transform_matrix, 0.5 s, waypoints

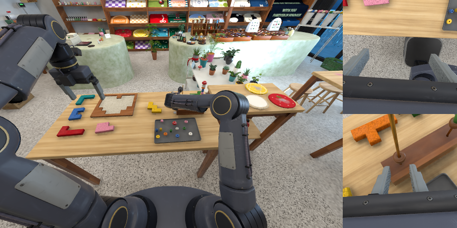R 672 -70 113, 64 -30 -71, -42 -91 0, 34. L 433 342 377, 0 0 -100, 0 -100 0, 110. Camera 53 0 670, 69 -1 -73, -1 -100 0
right matrix: 0.643 -0.422 0.639 0.672 -0.301 -0.907 -0.296 -0.070 0.704 -0.002 -0.710 0.113; gripper: 0.034
left matrix: 1.000 0.000 -0.002 0.433 0.000 -1.000 -0.001 0.342 -0.002 0.001 -1.000 0.377; gripper: 0.110

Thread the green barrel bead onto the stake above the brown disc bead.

right matrix: 0.643 -0.421 0.640 0.522 -0.299 -0.907 -0.297 -0.006 0.705 -0.001 -0.709 0.072; gripper: 0.027
left matrix: 1.000 0.000 -0.001 0.433 0.000 -1.000 0.000 0.342 -0.001 0.000 -1.000 0.377
